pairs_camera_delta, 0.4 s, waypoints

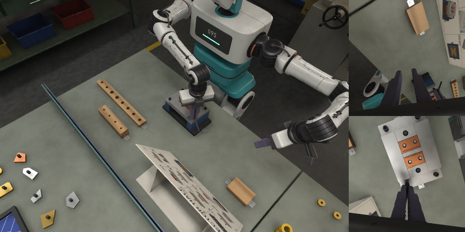R 85 0 1050, -1 56 83, 97 -19 14, 6. L 323 101 881, -29 27 92, -90 24 -35, 26. Base. Camera 983, 1 -58 -82

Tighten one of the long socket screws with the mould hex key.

R: position x=+0 y=+0 z=+0 rotation rx=+0.0 ry=+5.6 rz=+7.4 grip=-6 | L: position x=+0 y=+0 z=+0 | base forward=+0 left=+0 turn_left=+0.0
